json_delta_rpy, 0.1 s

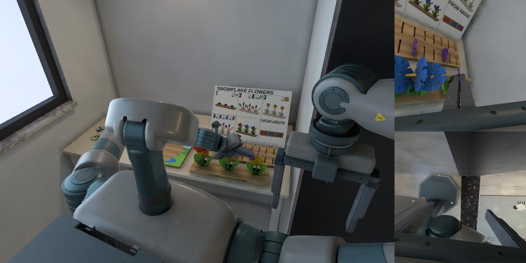R 185 -277 421, 0 0 -100, 0 -100 0, 128. L 670 -19 144, 64 -49 -58, 10 -70 71, 3. Base. Camera -216 -247 845, 74 40 -54, 44 -89 -5

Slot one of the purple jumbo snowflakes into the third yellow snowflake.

{"left": {"position": {"x": 0.7, "y": -2.0, "z": -2.0}, "grip": 0.00}}
